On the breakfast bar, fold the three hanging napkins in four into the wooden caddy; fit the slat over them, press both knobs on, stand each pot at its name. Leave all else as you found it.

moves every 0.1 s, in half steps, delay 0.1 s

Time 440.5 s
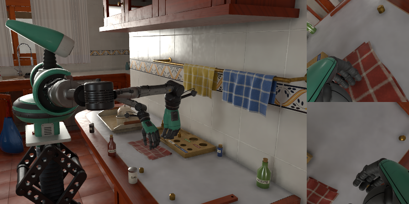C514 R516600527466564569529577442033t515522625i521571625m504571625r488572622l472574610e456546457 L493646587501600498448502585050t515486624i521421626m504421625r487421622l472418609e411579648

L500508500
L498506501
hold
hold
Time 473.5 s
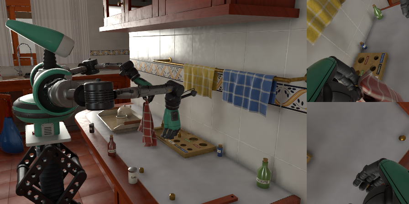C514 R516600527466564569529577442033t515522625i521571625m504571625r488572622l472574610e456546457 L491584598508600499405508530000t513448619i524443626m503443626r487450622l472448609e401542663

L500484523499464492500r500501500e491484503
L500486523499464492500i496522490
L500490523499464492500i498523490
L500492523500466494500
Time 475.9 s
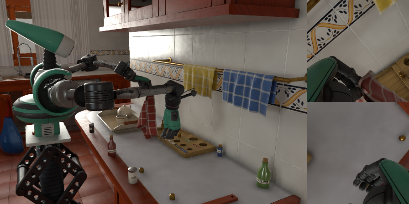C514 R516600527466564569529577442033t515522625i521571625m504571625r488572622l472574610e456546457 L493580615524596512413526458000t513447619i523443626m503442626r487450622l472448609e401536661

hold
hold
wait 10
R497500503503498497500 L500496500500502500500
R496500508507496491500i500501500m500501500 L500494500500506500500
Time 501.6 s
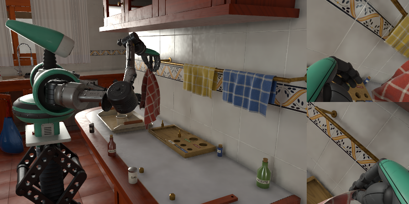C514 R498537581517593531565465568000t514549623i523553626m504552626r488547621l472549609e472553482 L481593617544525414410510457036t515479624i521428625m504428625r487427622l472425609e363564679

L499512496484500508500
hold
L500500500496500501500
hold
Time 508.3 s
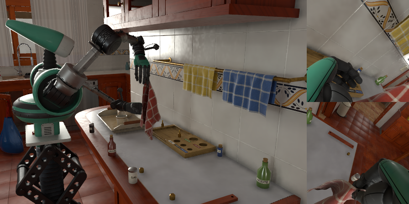C514 R490552574501600500528500404000t514549623i523554627m504551626r488547621l472549609e453501520 L483603612536509407407500464036t515479624i521428625m504428625r487427622l472425609e373566677

hold
hold
hold
hold
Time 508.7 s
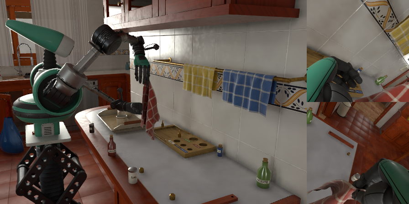C514 R490552574501600500528500404000t514549623i523554627m504551626r488547621l472549609e453501520 L483603612536509407407500464036t515479624i521428625m504428625r487427622l472425609e373566677

hold
hold
hold
hold
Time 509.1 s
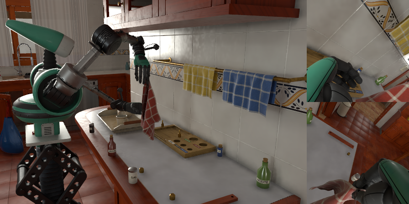C514 R490552574501600500528500404000t514549623i523554627m504551626r488547621l472549609e453501520 L483603612536509407407500464036t515479624i521428625m504428625r487427622l472425609e373566677

hold
hold
hold
hold
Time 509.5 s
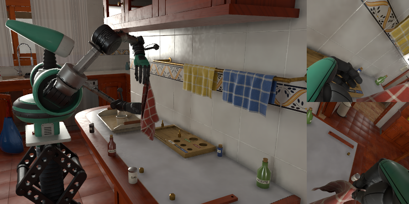C514 R490552574501600500528500404000t514549623i523554627m504551626r488547621l472549609e453501520 L483603612536509407407500464036t515479624i521428625m504428625r487427622l472425609e373566677

hold
hold
hold
hold
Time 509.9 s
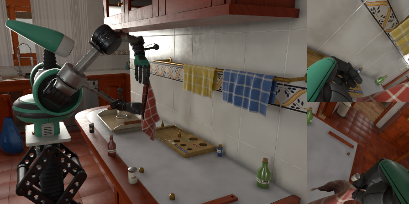C514 R490552574501600500528500404000t514549623i523554627m504551626r488547621l472549609e453501520 L483603612536509407407500464036t515479624i521428625m504428625r487427622l472425609e373566677

hold
hold
hold
hold
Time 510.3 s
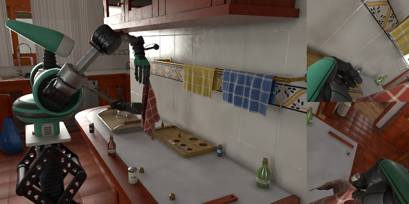C514 R490552574501600500528500404000t514549623i523554627m504551626r488547621l472549609e453501520 L483603612536509407407500464036t515479624i521428625m504428625r487427622l472425609e373566677

hold
hold
hold
hold
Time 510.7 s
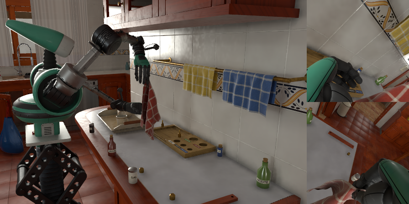C514 R490552574501600500528500404000t514549623i523554627m504551626r488547621l472549609e453501520 L483603612536509407407500464036t515479624i521428625m504428625r487427622l472425609e373566677

hold
hold
hold
hold
hold
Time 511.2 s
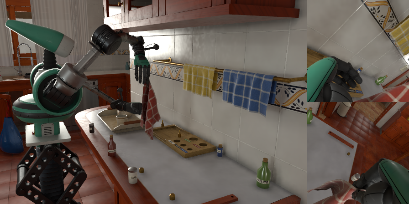C514 R490552574501600500528500404000t514549623i523554627m504551626r488547621l472549609e453501520 L483603612536509407407500464036t515479624i521428625m504428625r487427622l472425609e373566677

hold
hold
hold
hold
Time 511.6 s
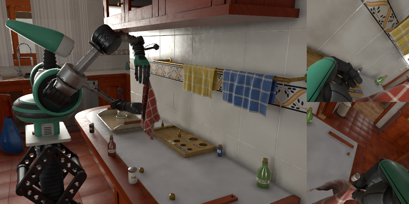C514 R490552574501600500528500404000t514549623i523554627m504551626r488547621l472549609e453501520 L483603612536509407407500464036t515479624i521428625m504428625r487427622l472425609e373566677

hold
hold
hold
hold
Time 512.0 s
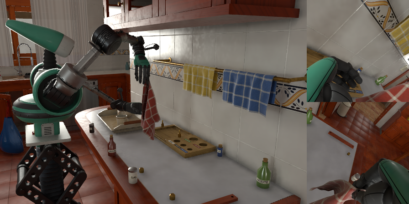C514 R490552574501600500528500404000t514549623i523554627m504551626r488547621l472549609e453501520 L483603612536509407407500464036t515479624i521428625m504428625r487427622l472425609e373566677

hold
hold
hold
hold
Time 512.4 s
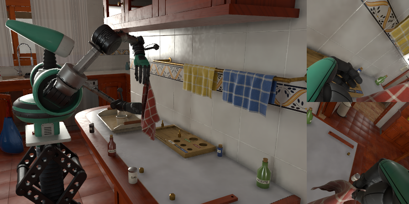C514 R490552574501600500528500404000t514549623i523554627m504551626r488547621l472549609e453501520 L483603612536509407407500464036t515479624i521428625m504428625r487427622l472425609e373566677

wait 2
R498500501500496500500
R498500501500492500500
R500498500500488500500
R500498500500484500500
R499500498500480500500
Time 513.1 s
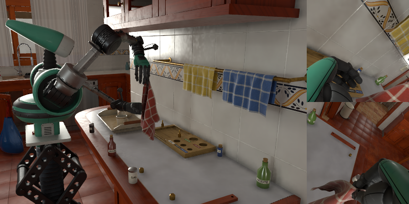C514 R490552575501600500533500406000t514549623i523554627m504551626r488547621l472549609e453501519 L483603612536509407407500464036t515479624i521428625m504428625r487427622l472425609e373566677

R499500498499478498500
R500498500499476498500
R498498501499474498500e494492485
R498500501500474500500
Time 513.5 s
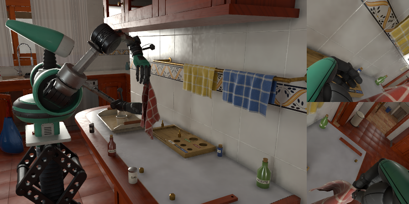C514 R490552574501600500547499412000t514549623i523554627m504551626r488547621l472549609e453500516 L483603612536509407407500464036t515479624i521428625m504428625r487427622l472425609e373566677

R499500498500474500500
R500498500499474498500
R500498500499474498500
R500500500497476499500
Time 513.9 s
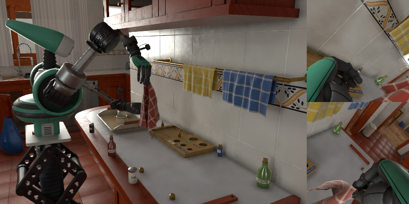C514 R490552575502600500563499422000t514549623i523553627m504551626r488547621l472549609e453499512 L483603612536509407407500464036t515479624i521428625m504428625r487427622l472425609e373566677

R500500500498476501500
R500500500500474500500t506533480
R499498498500474500500
R497498499499474498500e495496476
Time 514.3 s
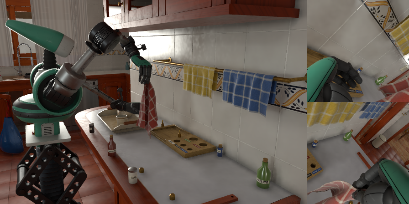C514 R490552575503600499576498435000t514549623i523553627m504552626r488547621l472549609e453500508 L483603612536509407407500464036t515479624i521428625m504428625r487427622l472425609e373566677

R498498501499474498500
R498500501499474498500
R500500500500474500500
R500500500500474500500
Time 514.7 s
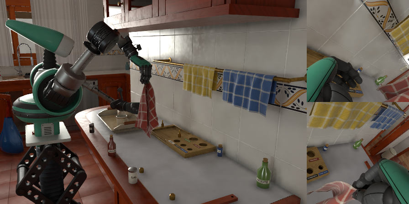C514 R490552575504600499587496451000t514550623i523553626m503552626r488547621l472549609e453499503 L483603612536509407407500464036t515479624i521428625m504428625r487427622l472425609e373566677

R499500498500476500500
R499500498499476498500
R500498500499474498500
R500498500499474498500
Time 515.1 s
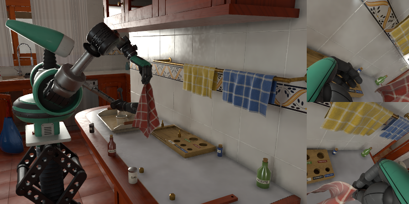C514 R490552575504600500594496467000t514550623i523553626m503553626r488547621l472549609e454501498 L483603612536509407407500464036t515479624i521428625m504428625r487427622l472425609e373566677

R500500500500474500500e499506475
R500500500500474500500
R499498498500474500500
R497498499500476500500
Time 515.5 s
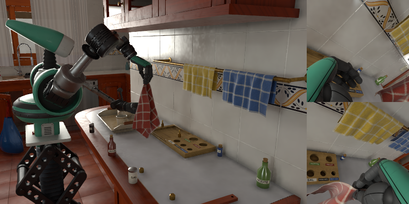C514 R490552575505600500599495486000t513550623i523553626m503553626r488547621l472549609e454502493 L483603612536509407407500464036t515479624i521428625m504428625r487427622l472425609e373566677

R500500500499476498500
R500500500499478498500
R500500500500482500500
R500500500500486500500
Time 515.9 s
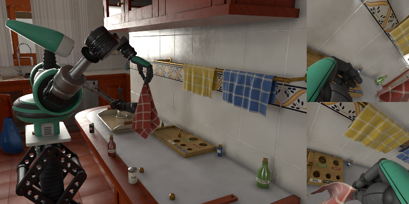C514 R490552575506600500600494503000t513550623i523553626m503553626r488547621l472549609e455505488 L483603612536509407407500464036t515479624i521428625m504428625r487427622l472425609e373566677

R500500500500490500500
hold
R499498498500498500500
hold
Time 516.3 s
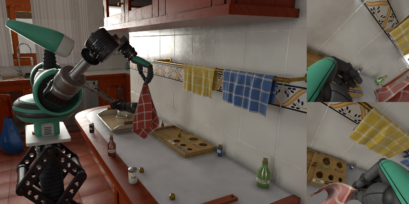C514 R490552575506600500599494510000t513550623i523553626m503553626r488547621l472549609e455506486 L483603612536509407407500464036t515479624i521428625m504428625r487427622l472425609e373566677

hold
R498500501
hold
hold
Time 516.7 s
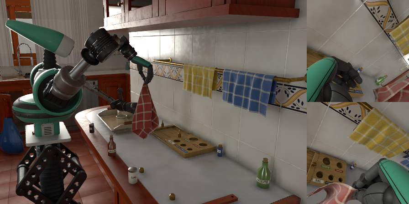C514 R490552574506600500599494510000t513550623i523553626m503553626r488547621l472549609e455506486 L483603612536509407407500464036t515479624i521428625m504428625r487427622l472425609e373566677

hold
hold
hold
hold
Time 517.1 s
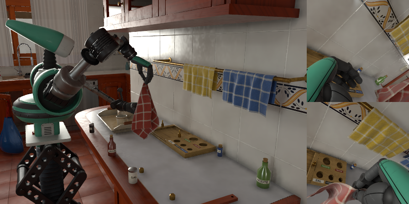C514 R490552574506600500599494510000t513550623i523553626m503553626r488547621l472549609e455506486 L483603612536509407407500464036t515479624i521428625m504428625r487427622l472425609e373566677

hold
hold
hold
hold
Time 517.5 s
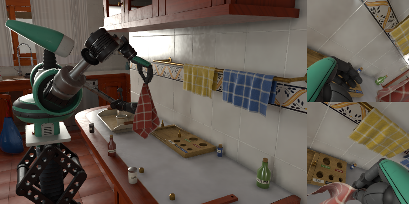C514 R490552574506600500599494510000t513550623i523553626m503553626r488547621l472549609e455506486 L483603612536509407407500464036t515479624i521428625m504428625r487427622l472425609e373566677

hold
hold
hold
hold
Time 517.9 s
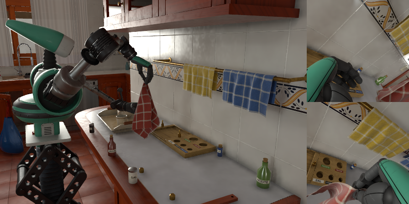C514 R490552574506600500599494510000t513550623i523553626m503553626r488547621l472549609e455506486 L483603612536509407407500464036t515479624i521428625m504428625r487427622l472425609e373566677

hold
L501498491500494500500
L500496483499488498500
L500494477499484498500e483546494
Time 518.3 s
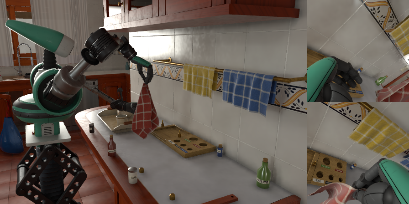C514 R490552574506600500599494510000t513550623i523553626m503553626r488547621l472549609e455506486 L483603612538509408407500462036t515479624i521428625m504428625r487427622l472425609e373567677

L500492472499482498500
L500492466501480497500
L502496465501478497500t500501500i500499500m500499500r500499500
L507498461502478499500
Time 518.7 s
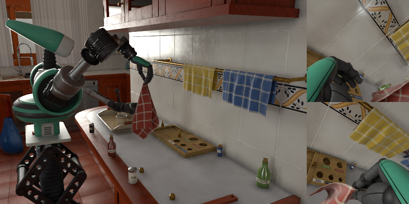C514 R490552575506600500599494510000t513550623i523553626m503553626r488547621l472549609e455506486 L484601606549508413413501451036t515479624i521428625m504428625r487427622l472425609e371574676

L513498461502484499500
L516500462
L515500467500498500500
L514500469
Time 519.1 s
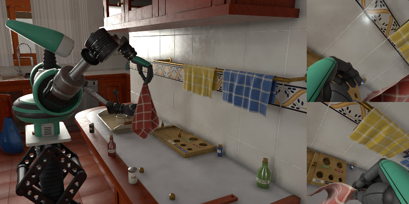C514 R490552574506600500599494510000t513550623i523553626m503553626r488547621l472549609e455506486 L486601599559509419419502441038t515480624i521427625m504427625r487426622l472425609e378574674

L516500473
L516502475
L517502477
L518504480
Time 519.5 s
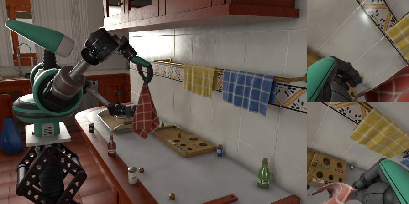C514 R490552574506600500599494510000t513550623i523553626m503553626r488547621l472549609e455506486 L490601593559509419419502441038t515480624i521427625m504427625r487426622l472425609e384575671

L518504485
L512502491
L507502495
hold
